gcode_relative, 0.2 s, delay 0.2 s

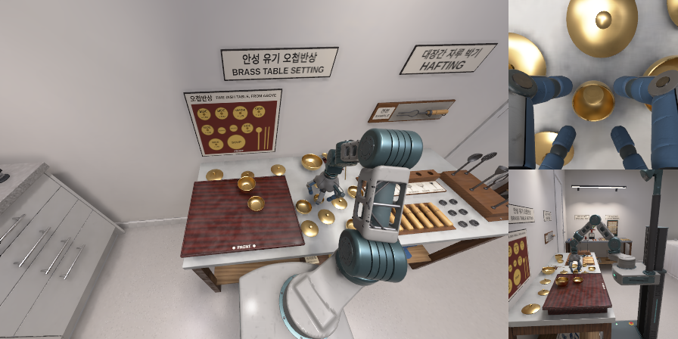R 495 -232 52, -1 0 -100, 55 83 0, 70, tips 0 -45 157, 44 0 157, 0 44 157, -44 0 158. Base. Camera 20 155 781, 69 -6 -72, -9 -100 0

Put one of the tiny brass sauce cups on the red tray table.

G91 G1 X0.0 Y0.0 Z-5.6 A0.0 B0.0 C0.0 S48.1
M100 (thumb) 0.0 1.2 0.0
M100 (index) -2.5 0.0 0.0
M100 (middle) 0.0 -1.7 -0.5
M100 (ring) 1.6 0.0 -0.5
